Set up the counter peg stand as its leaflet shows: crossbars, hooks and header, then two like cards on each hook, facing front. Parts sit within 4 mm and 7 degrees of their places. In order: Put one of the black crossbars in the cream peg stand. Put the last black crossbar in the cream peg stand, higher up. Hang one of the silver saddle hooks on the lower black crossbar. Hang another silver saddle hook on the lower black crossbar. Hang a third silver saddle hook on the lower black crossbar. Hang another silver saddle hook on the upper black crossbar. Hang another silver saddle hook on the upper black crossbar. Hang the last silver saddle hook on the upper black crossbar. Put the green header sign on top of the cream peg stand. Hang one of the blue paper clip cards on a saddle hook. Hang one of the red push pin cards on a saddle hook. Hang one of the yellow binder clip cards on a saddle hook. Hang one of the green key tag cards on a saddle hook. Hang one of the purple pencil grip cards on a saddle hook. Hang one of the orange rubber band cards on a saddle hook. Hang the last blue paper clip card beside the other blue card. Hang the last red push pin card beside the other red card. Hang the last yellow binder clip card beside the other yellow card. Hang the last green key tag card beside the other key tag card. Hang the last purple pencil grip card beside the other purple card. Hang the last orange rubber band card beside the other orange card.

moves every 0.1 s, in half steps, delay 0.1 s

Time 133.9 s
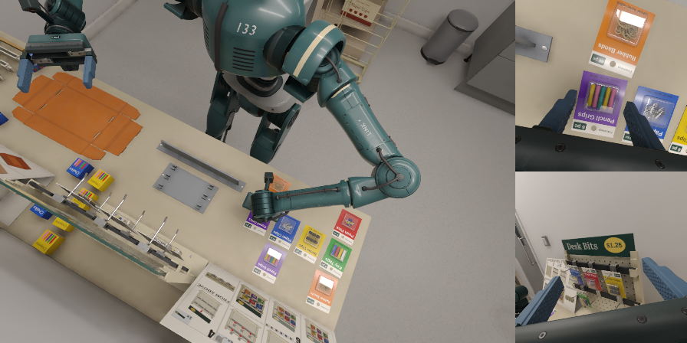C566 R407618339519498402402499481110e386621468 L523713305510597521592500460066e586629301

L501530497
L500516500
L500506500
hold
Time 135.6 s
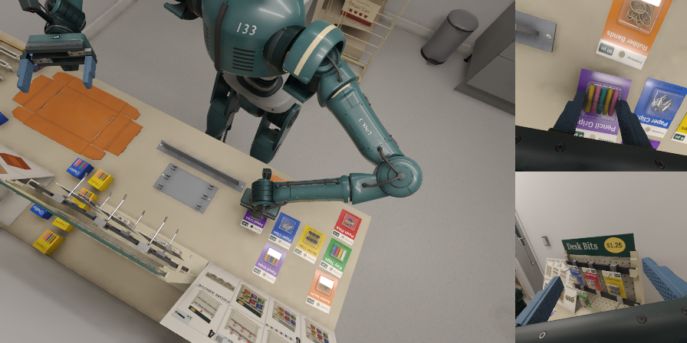C566 R407618339519498402402499481110e386621468 L519710304502600504592500460046e588627302

L444478477467500515500
L444478477468500517500
L446480476469502516500
L444482477468502514500
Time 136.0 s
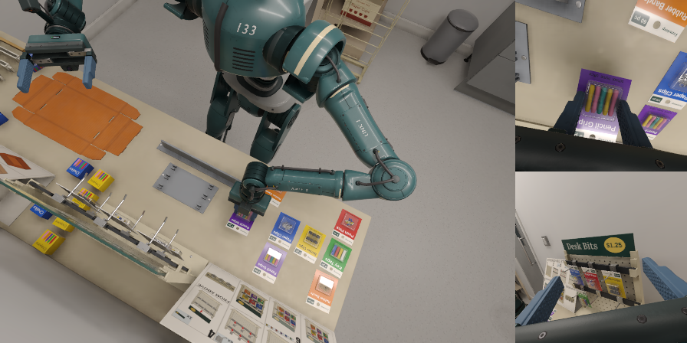C566 R407618339519498402402499481110e386621468 L507705299490597479591500460046e583628300

L445482479467502515500
L445482482467502515500e460512483
L448484484467502515500
L448484484467502515500
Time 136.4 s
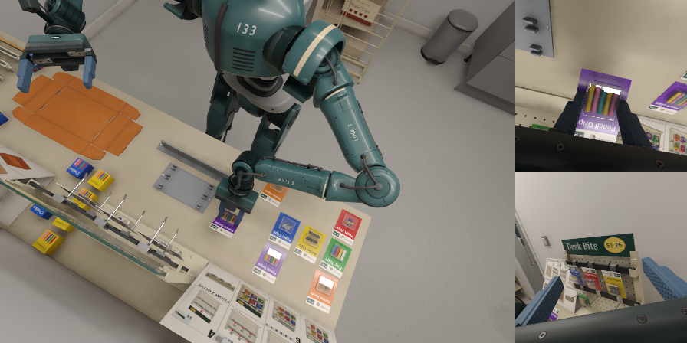C566 R407618339519498402402499481110e386621468 L495701294479588457591501458046e575631296

L448486487468502517500
L449488488468500517500
L450488490467500515500
L450488490467502515500e447526497
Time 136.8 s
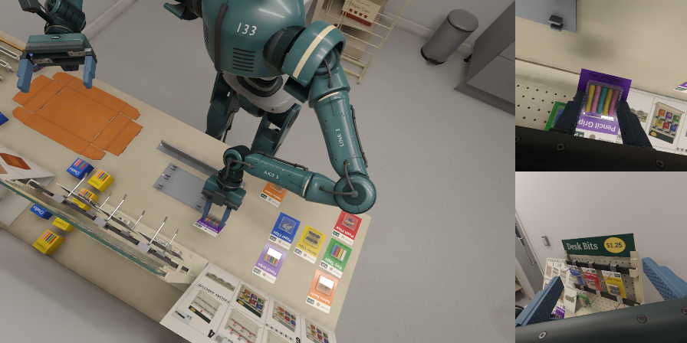C566 R407618339519498402402499481110e386621468 L484698291469571437590501457046e566637294

L451490492467502515500
L452488493467502515500
L453490495468502514500
L453488495468502514500
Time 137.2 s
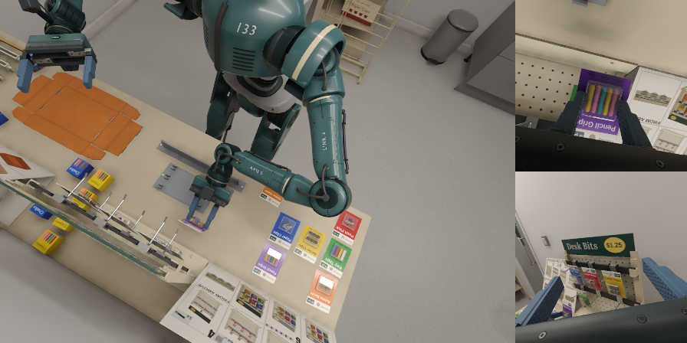C566 R407618339519499402402499481110e386621468 L472695289461547421590501456046e552645295

L452490496467502515500e445526508
L453490498468502517500e446522509
L463490498474502512500
L473492499481500508500
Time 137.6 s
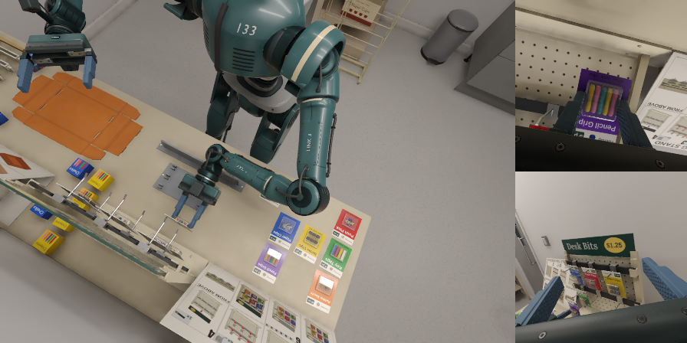C566 R407618339519498402402499481110e386621468 L462693288456524413589501455046e543649296

L486496500489500505500
hold
L500500500
hold
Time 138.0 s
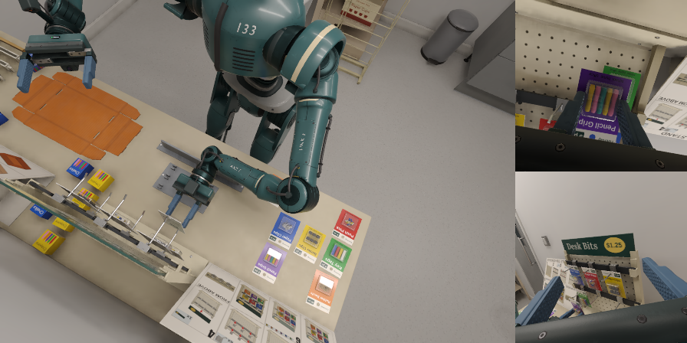C566 R407618339519498402402499481110e386621468 L459692288455514412589500455046e539652298

L496500501
L472500512
L446500524501498502500
L433500530e432516521
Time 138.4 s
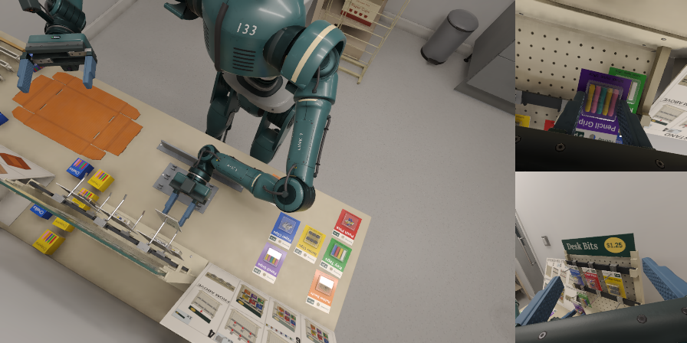C566 R407618339519499402402499481110e386621468 L455692290456514412589501455046e537652298

L437500528503498501500e435510522
L454498514
L472500502
L484502491
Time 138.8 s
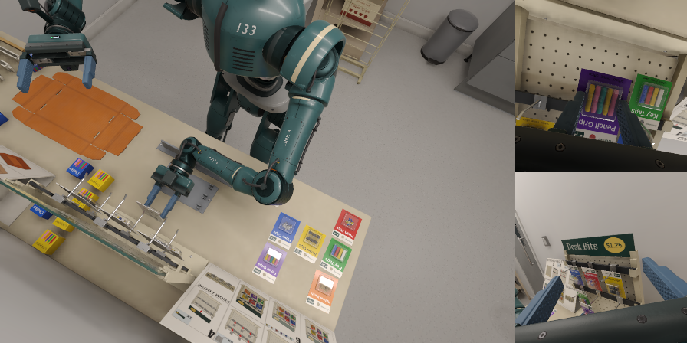C566 R407618339519498402402499481110e386621468 L442692294457515411590502457046e523655303

L489504483
L488506479
L489508476
L487506473
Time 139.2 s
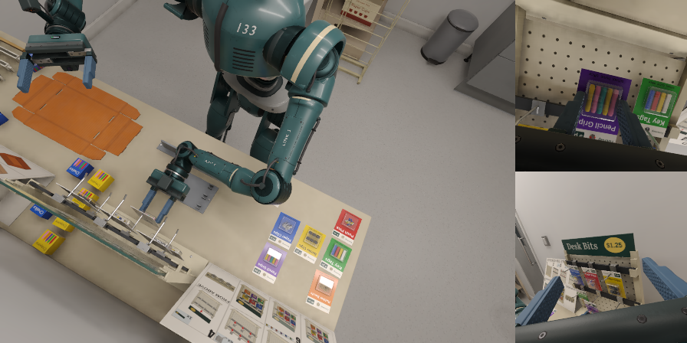C566 R407618339519498402402499481110e386621468 L440693290457515411590502456046e523655303

L485502467
L483500463e492488496
L485500467
L489500481
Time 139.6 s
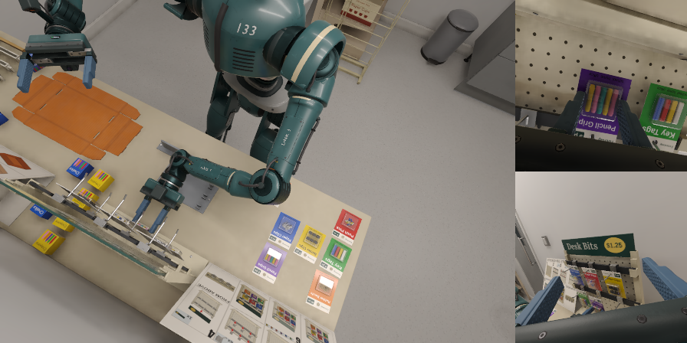C566 R407618339519498402402499481110e386621468 L436694282457515411590502456046e522654303

hold
L500500500
hold
L502500499500500500514
hold
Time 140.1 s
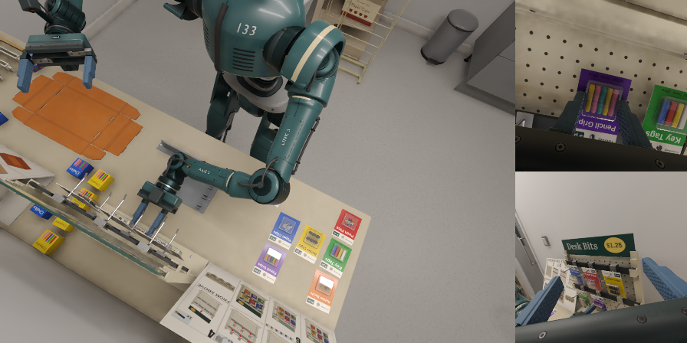C566 R407618339519498402402499481110e386621468 L436694281457515411590502456046e522653303

L500500500
hold
L501500504
L510500522
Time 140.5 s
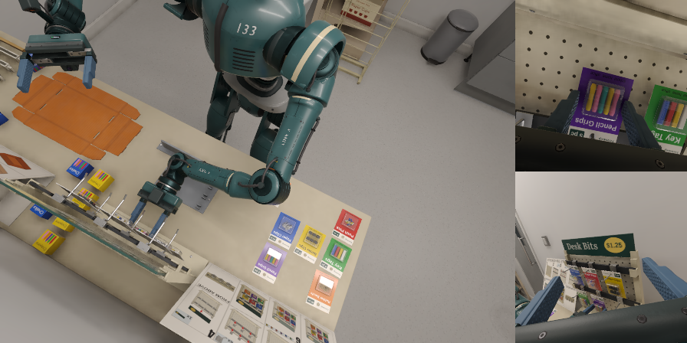C566 R407618339519498402402499481110e386621468 L436694281457515411590502456060e522653303

L523502545
L540502564503500498500e514510500
L556502573508500494500e522506497
L570504554519500489500e542498487
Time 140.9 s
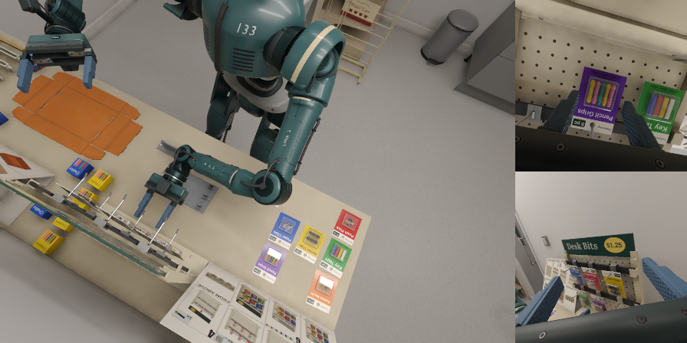C566 R407618339519498402402499481110e386621468 L442694292456518412590502456060e525655303

L577508526529500486500e561486476
L574508503532500483500
L568508493532502483500
L567508492531502482500
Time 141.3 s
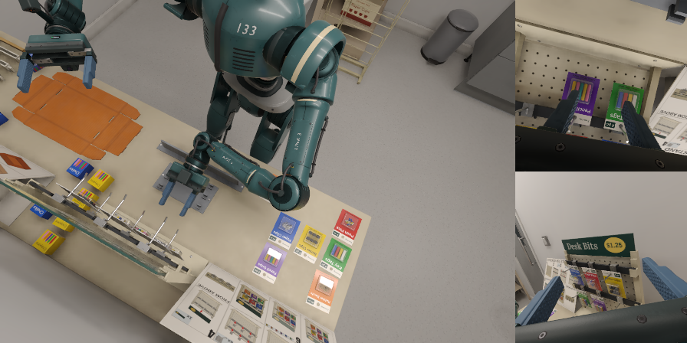C566 R407618339519498402402499481110e386621468 L459696297459540418590501455060e540651297

L568508491531500482500
L568508493532500483500e573462487
L567508496532502483500e571456491
L569508502532502483500e570458497
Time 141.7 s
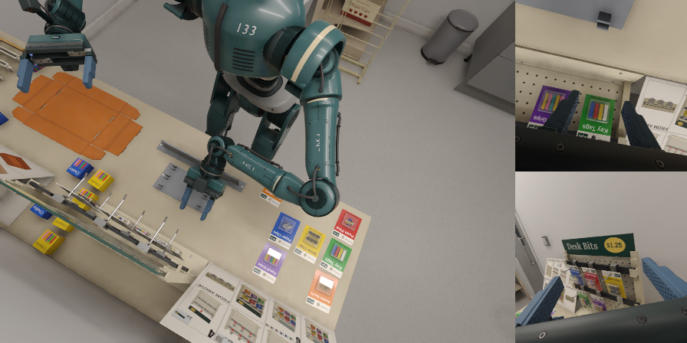C566 R407618339519498402402499481110e386621468 L472697296464561429589500454060e552646295

L569510507532500483500
L569512514532500483500
L571514520534502482503
L571514527534502482500
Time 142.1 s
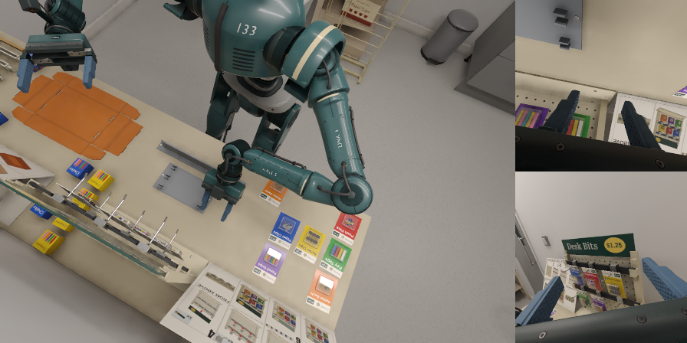C566 R407618339519498402402499481110e386621468 L489700298474582450588500453060e572636296

L572514532532502483500
L572516536532502483500
L574518542531500482500
L574518549531500482500
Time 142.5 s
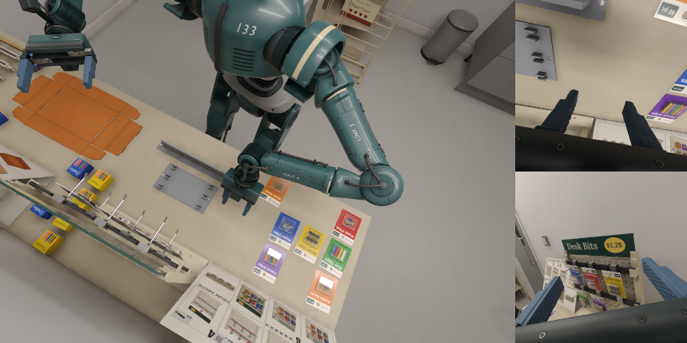C566 R407618339519498402402499481110e386621468 L503702304483594469587500451063e581632299

L576520553534502482503
L577520557534502482500
L576520560531502482500
L576518560531502482500
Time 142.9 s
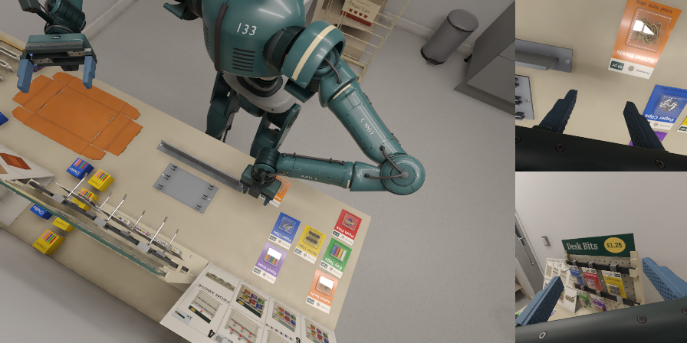C566 R407618339519498402402499481110e386621468 L521707318498600496587500450066e594628306

L572518558532502483500
L561514548527500487500
L545510535519500489500
L524506518510500493500
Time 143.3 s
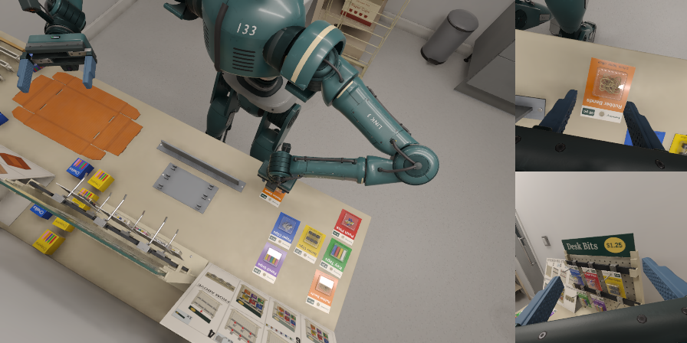C566 R407618339519498402402499481110e386621468 L536710329509598517586501450066e600626311

L509502506505500497500
hold
L499500498
hold
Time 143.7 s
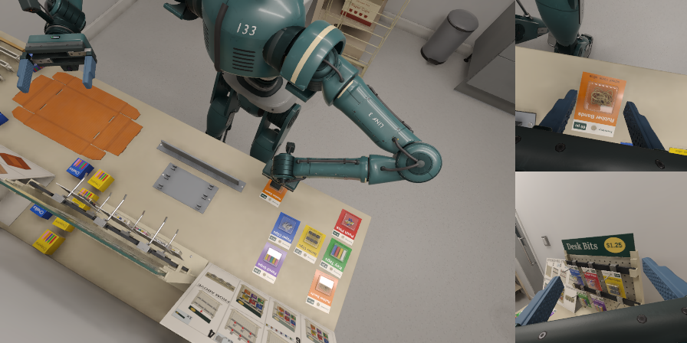C566 R407618339519498402402499481110e386621468 L538711330511597521586501449066e600626311

hold
L499522496497500499500
L500542493496498498492e479512483
L499542496
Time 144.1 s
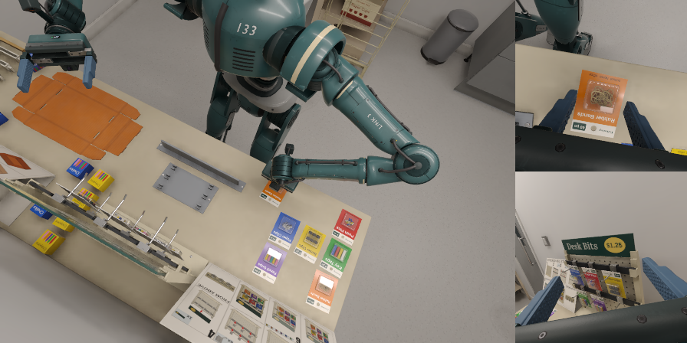C566 R407618339519498402402499481110e386621468 L538715330512597520586500450064e597627309

L498530497
L501518502
hold
hold
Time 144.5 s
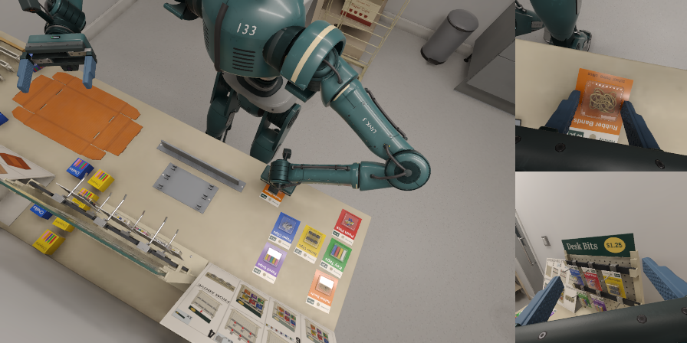C566 R407618339519498402402499481110e386621468 L538720329512597519587499450058e596629308

L500500500500500500478
hold
hold
hold
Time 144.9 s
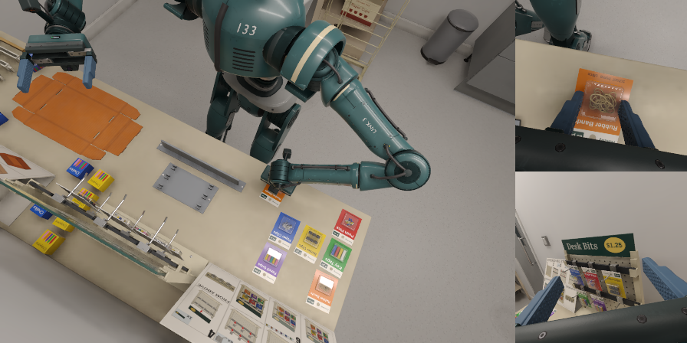C566 R407618339519498402402499481110e386621468 L538720329512597519587499450048e596629308

hold
hold
L488480486497500502490
L473462470491500504500
L455452453484500508500
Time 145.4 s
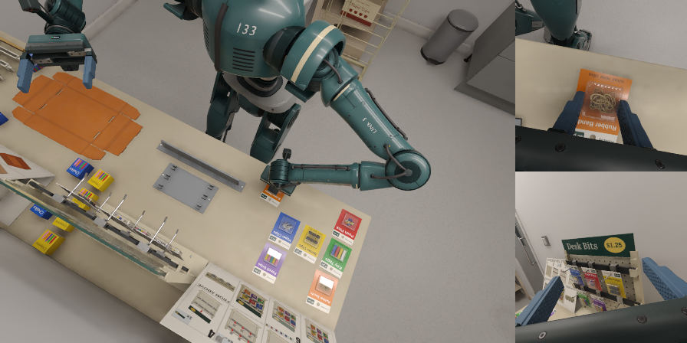C566 R407618339519499402402499481110e386621468 L537718328511598518587499450046e596628308

L438452443476500514500
L427462441469498516500
L422474441468498517500
L421480442466500518500
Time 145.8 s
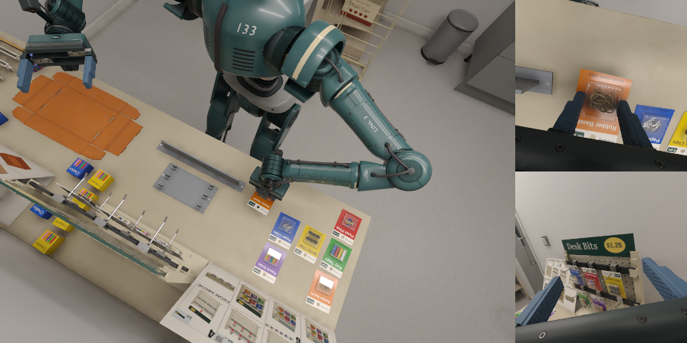C566 R407618339519498402402499481110e386621468 L524709317502600501587499451046e593628305

L422480444466500518500
L422480448467500519500e455508475
L421480454467500519500
L421480461466500518500
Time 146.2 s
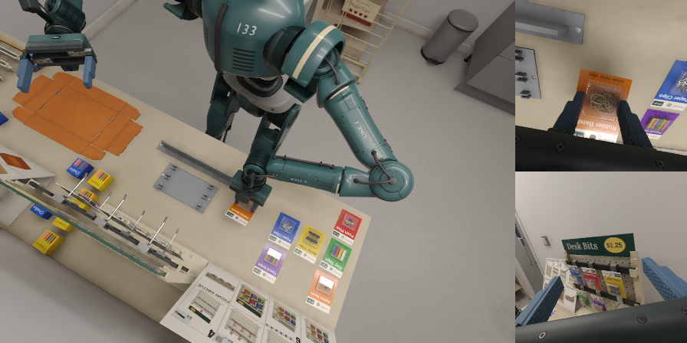C566 R407618339519499402402499481110e386621468 L507704305489597477587498452046e583630300

L421482468468500517500
L421484476468500517500
L422486480466500518500
L422486484466500518500
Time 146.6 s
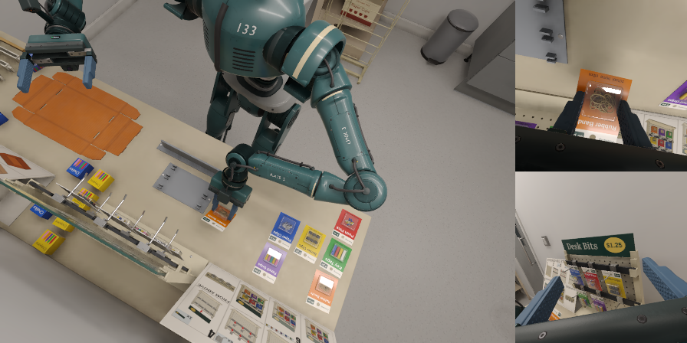C566 R407618339519499402402499481110e386621468 L487700297475584451588498452046e566637295

L422488492469500518500e426530494
L421488497469500518500e420530498
L419488501466500518500e416532503
L420490506466500518500
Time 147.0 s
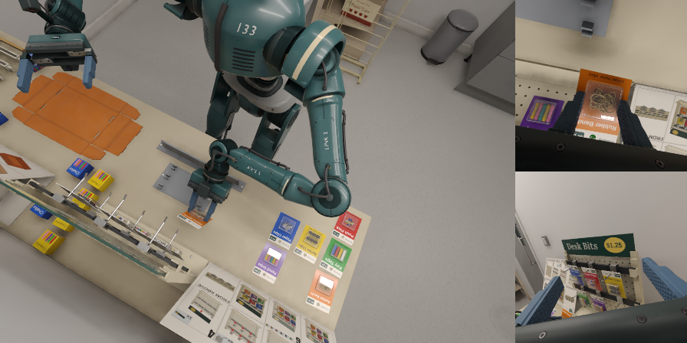C566 R407618339519499402402499481110e386621468 L470697295465565433588499453046e548644294

L421488507466500518500
L422488509468500517500
L423490511468500517500e417526527
L421490512466500518500e417522531
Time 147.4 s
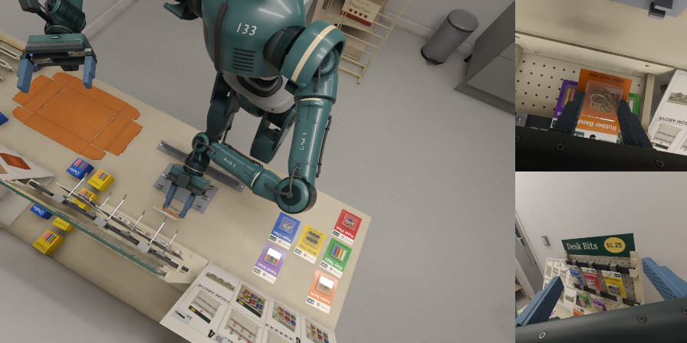C566 R407618339519499402402499481110e386621468 L452695297459542419589499454046e530652299

L424488512469500518500e425522536
L438490512476500514500e440518533
L455492508481500511500e456512524
L476496504
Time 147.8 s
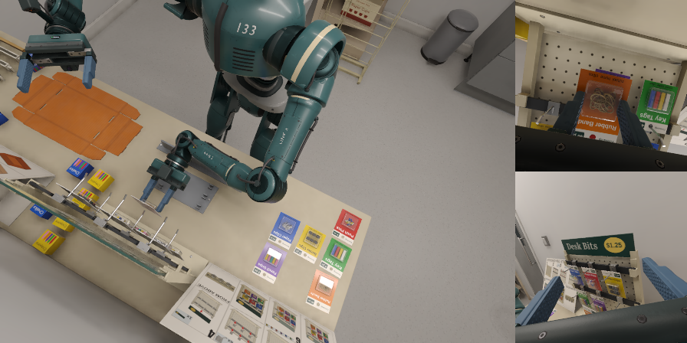C566 R407618339519498402402499481110e386621468 L438693299456520413589500455046e519655305

hold
L500500500500500500500
L500500500
L495500503
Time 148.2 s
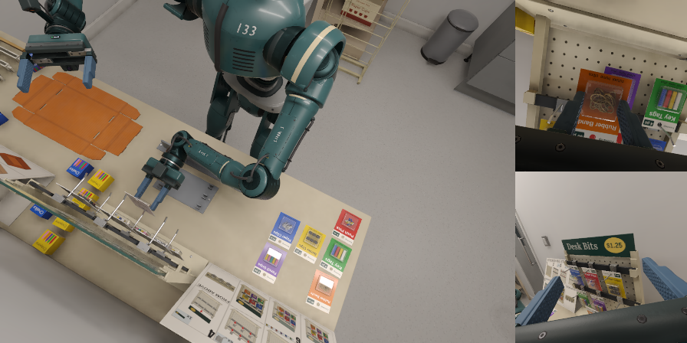C566 R407618339519498402402499481110e386621468 L435692300455515412589500455046e516656307

L473502513
L449504524500498500500
L437504532
L439504531500498500500e445504544
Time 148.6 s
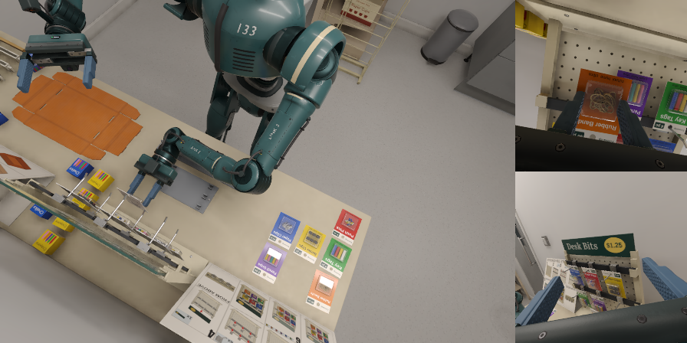C566 R407618339519499402402499481110e386621468 L426693304456515411590500456046e508658313

L456502517
L472500502
L486502490
L491504482
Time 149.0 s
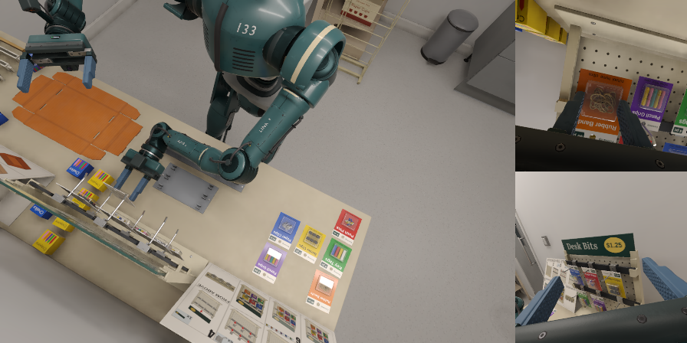C566 R407618339519499402402499481110e386621468 L419694306457515411590500456046e502658318

L490506478
L489508476
L485508467
L481506457
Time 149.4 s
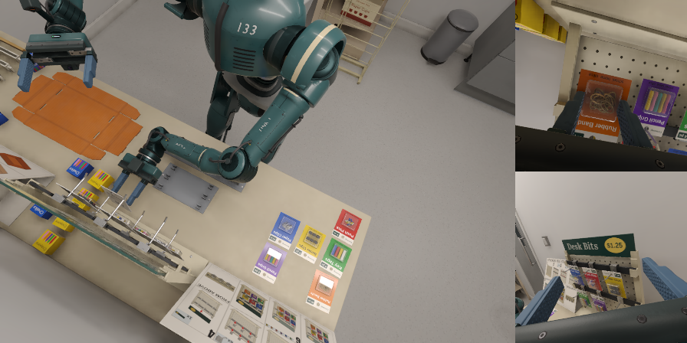C566 R407618340519498402402499481110e386621468 L417694303456512411590501456047e502658319

L479504451
L482502455
L490498478e493490497
hold
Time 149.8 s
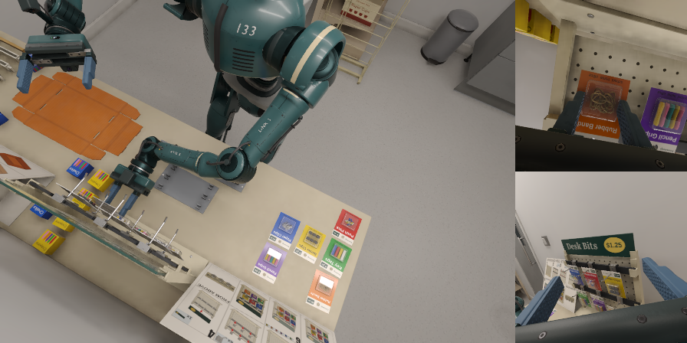C566 R407618339519498402402499481110e386621468 L413695294457515411590500456046e501657318

hold
hold
L501502504503500498506
L502510506505502497500
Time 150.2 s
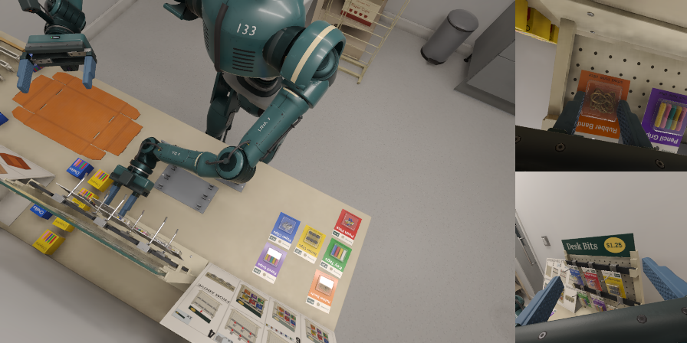C566 R407618339519498402402499481110e386621468 L413696294457516411590500457046e501656318

L503514508507502496500
L507516510507502496500
L518510524509502496500
L528504539511500495500
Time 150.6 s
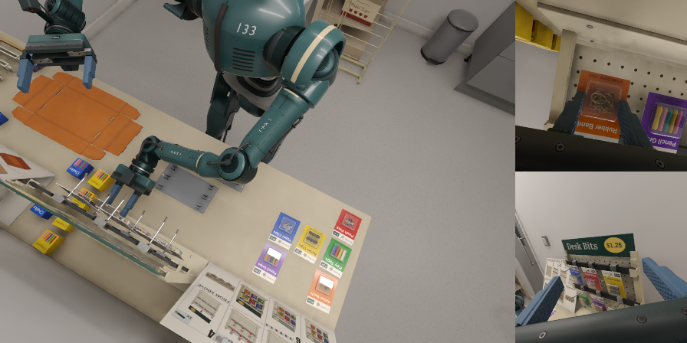C566 R407618339519498402402499481110e386621468 L414698296456521413589500455046e502657317

L533500545511500495500e516500487
L535498542509500496500
L541490518507500496500
L548480497
